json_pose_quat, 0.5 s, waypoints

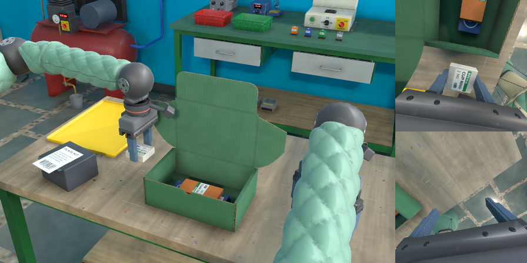R 769 -513 155, 0 0 -100, 0 -100 0, 110. L 674 -11 110, 0 1 -100, -93 -36 0, 55. Base. Camera 172 -826 707, 57 66 -49, 76 -65 1
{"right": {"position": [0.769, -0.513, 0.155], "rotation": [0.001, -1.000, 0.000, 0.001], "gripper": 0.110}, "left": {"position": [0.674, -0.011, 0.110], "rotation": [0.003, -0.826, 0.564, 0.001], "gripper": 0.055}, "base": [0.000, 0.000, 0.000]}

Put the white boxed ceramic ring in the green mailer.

{"right": {"rotation": [0.000, -1.000, 0.000, 0.001]}, "left": {"position": [0.745, -0.177, 0.114], "rotation": [0.004, -0.839, 0.544, -0.002], "gripper": 0.051}}
